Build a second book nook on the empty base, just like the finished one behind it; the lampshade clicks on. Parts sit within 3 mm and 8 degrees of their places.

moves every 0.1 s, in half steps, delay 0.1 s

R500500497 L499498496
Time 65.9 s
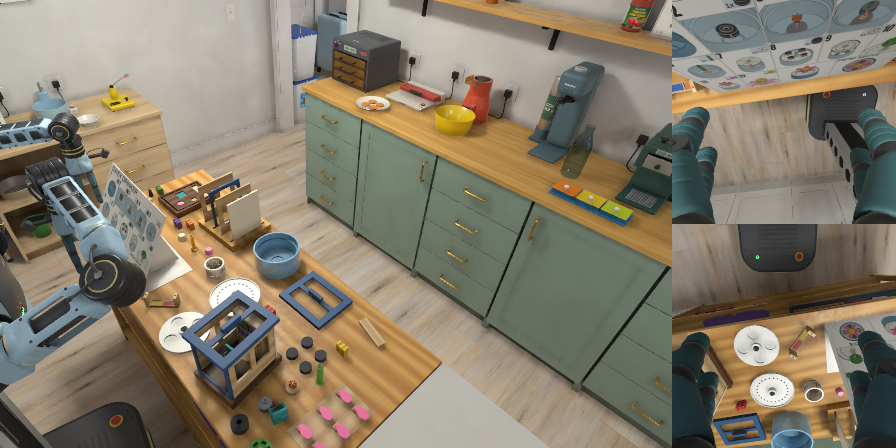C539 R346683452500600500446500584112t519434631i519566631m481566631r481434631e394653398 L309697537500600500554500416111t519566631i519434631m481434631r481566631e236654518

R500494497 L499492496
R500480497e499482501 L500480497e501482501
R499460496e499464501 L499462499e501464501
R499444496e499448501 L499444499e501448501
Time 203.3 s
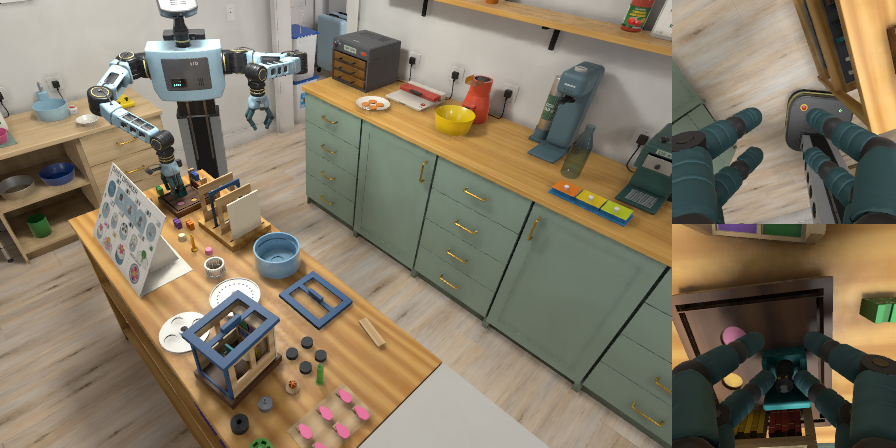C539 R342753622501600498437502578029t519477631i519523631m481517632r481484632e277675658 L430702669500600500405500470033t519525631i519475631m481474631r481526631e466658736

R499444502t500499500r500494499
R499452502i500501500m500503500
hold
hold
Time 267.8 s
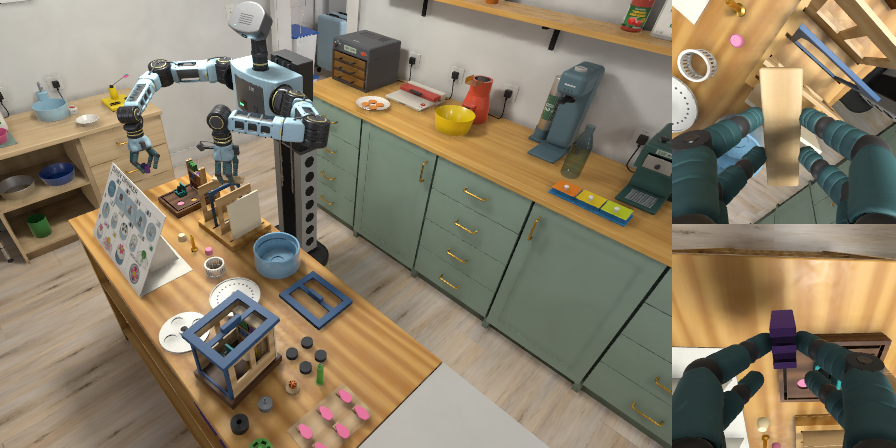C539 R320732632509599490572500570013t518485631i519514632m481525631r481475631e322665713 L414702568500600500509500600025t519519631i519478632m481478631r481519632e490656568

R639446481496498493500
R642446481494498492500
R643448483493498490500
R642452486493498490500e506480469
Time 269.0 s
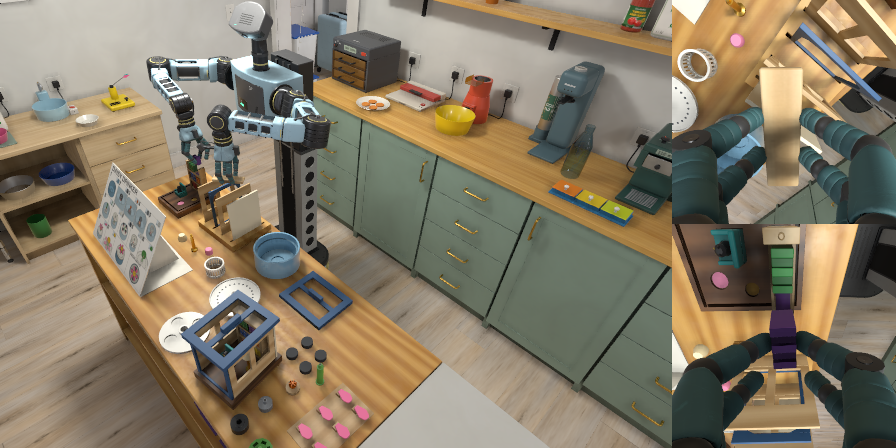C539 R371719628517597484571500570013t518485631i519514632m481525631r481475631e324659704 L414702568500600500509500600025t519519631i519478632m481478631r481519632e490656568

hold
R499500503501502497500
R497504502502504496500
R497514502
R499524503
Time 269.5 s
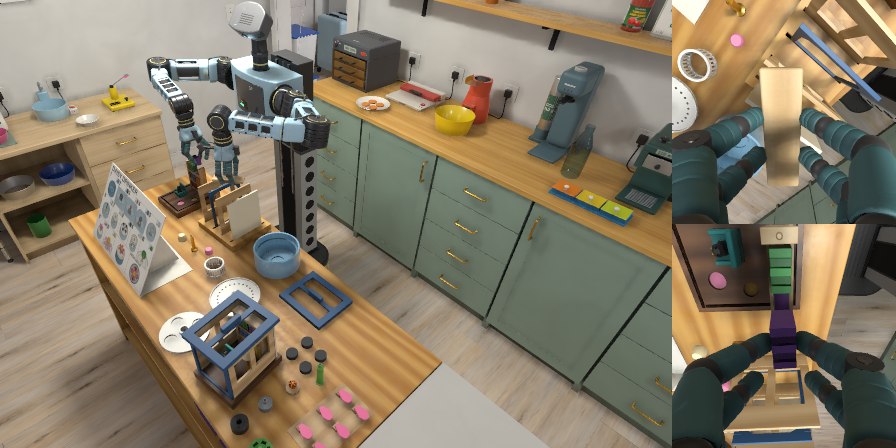C539 R370720628518597484572498570013t518485631i519514632m481525631r481475631e324660704 L414702568500600500509500600025t519519631i519478632m481478631r481519632e490656568

R501536502
R501546502
R499546503
R501540504
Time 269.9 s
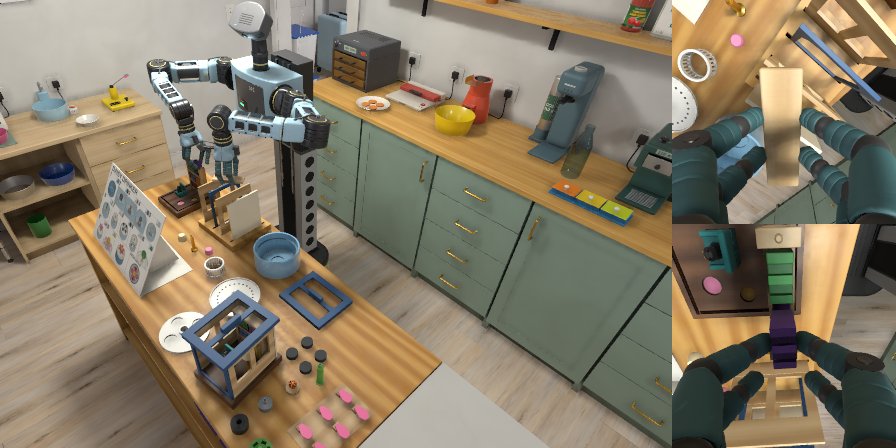C539 R370727628518597485572497569013t518485631i519514632m481525631r481475631e324663703 L414702568500600500509500600025t519519631i519478632m481478631r481519632e490656568

R501526504
R501516504
R502508503
R502506503
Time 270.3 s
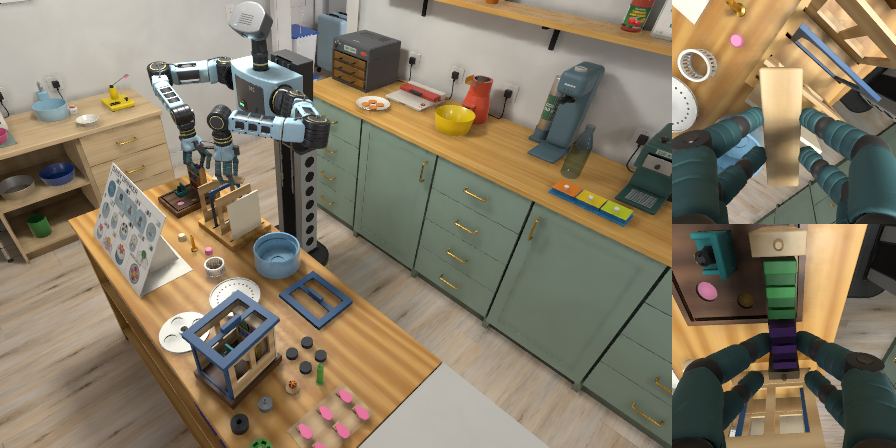C539 R370731628518597485572497569013t518485631i519514632m481525631r481475631e324665703 L414702568500600500509500600025t519519631i519478632m481478631r481519632e490656568

R501504502
R498502501
R497500502
R496500505
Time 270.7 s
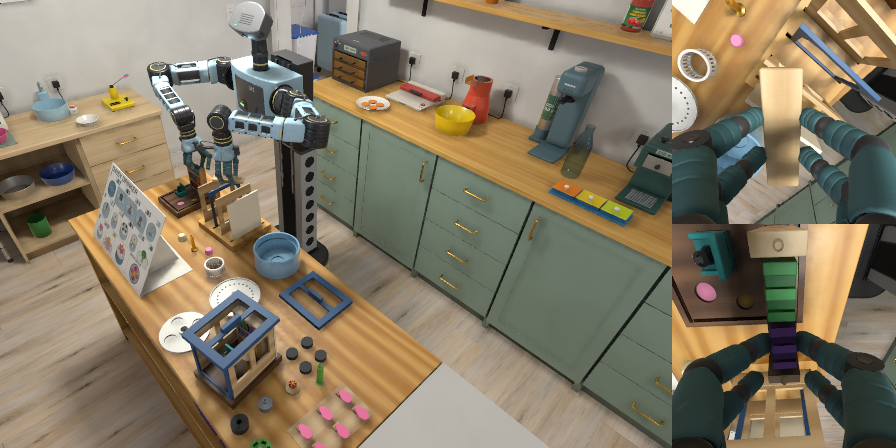C539 R370732628518597485572497569013t518485631i519514632m481525631r481475631e324665703 L414702568500600500509500600025t519519631i519478632m481478631r481519632e490656568

R499500506502500503500
R501502504503500505500
R503502501507500507500
R504504499508500509500
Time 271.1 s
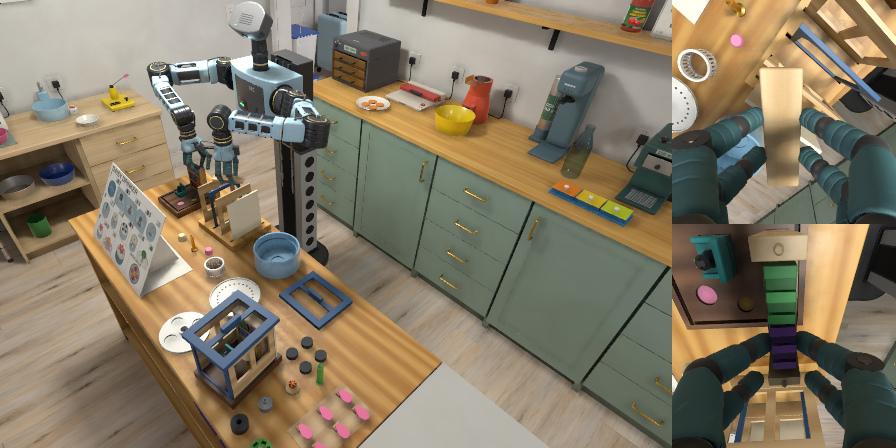C539 R370732629517598486572498569013t518485631i519514632m481525631r481475631e324665703 L414702568500600500509500600025t519519631i519478632m481478631r481519632e490656568

R504504499508500509500
R503504498508500509500
R503504501
R503504501
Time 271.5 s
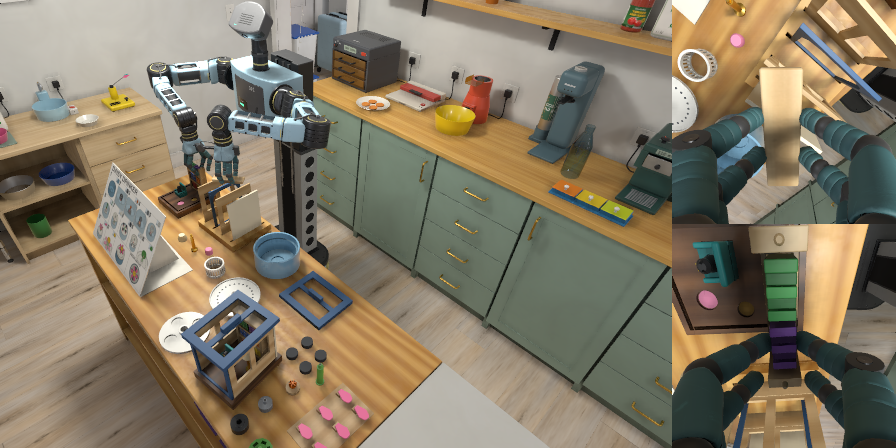C539 R371733628512599491572498569013t518485631i519514632m481525631r481475631e326664698 L414702568500600500509500600025t519519631i519478632m481478631r481519632e490656568

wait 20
Rt501500500i500499499
Rt501500500i500499500
Rt500498500i500502500m500502500r500498500
Rt499497500i500504500m500505500r500495500
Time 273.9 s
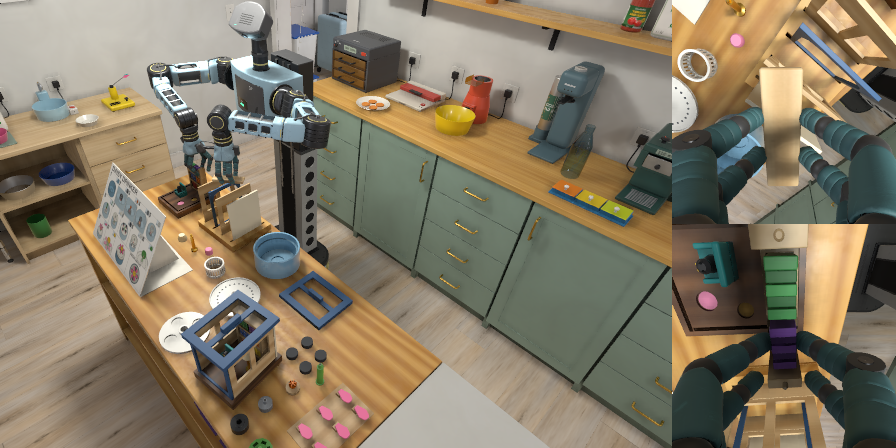C539 R371733628511599492572498569015t518484632i519516632m481525631r481475631e326664697 L414702568500600500509500600025t519519631i519478632m481478631r481519632e490656568

Rt500490499i500511499m500507500r500493500
R499496503m500503500r500497500
R499488503t501494500i500507499m500498500r500503500
R499476503i500502499m500495500r500505500
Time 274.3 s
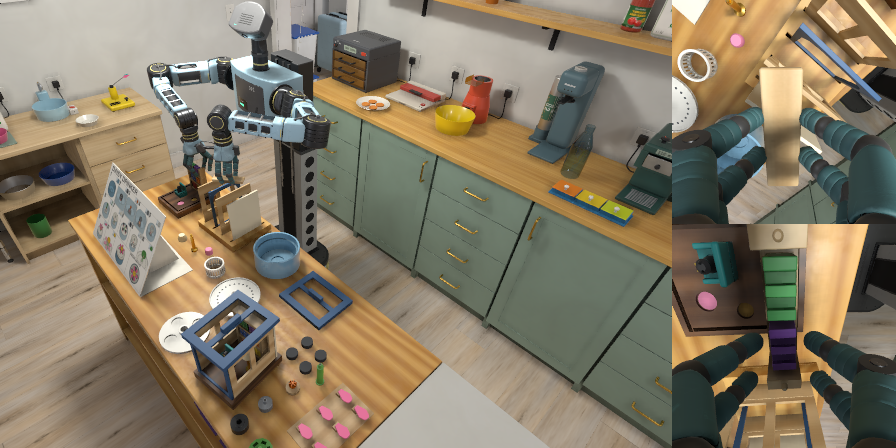C539 R371733628511599492572498569033t518475631i519524632m481530631r481470631e326664697 L414702568500600500509500600025t519519631i519478632m481478631r481519632e490656568

R501460502
R501450502m500497500
R502458503
Rr500501500
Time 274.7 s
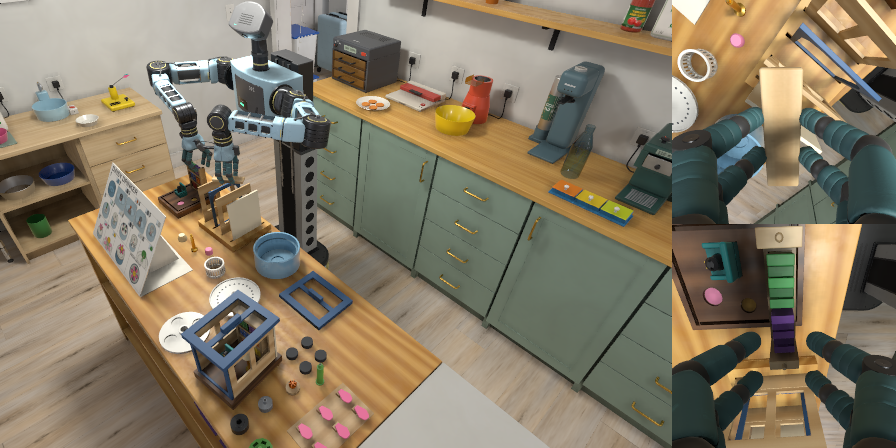C539 R371727628511599491572498569034t519475631i519525631m481526631r481474631e326662698 L414702568500600500509500600025t519519631i519478632m481478631r481519632e490656568

hold
hold
hold
R488488511499486503500t500504499i500496499m500495499r500505499
R475476520499470506500t500511497i500485496m500484495r500516495e492484524
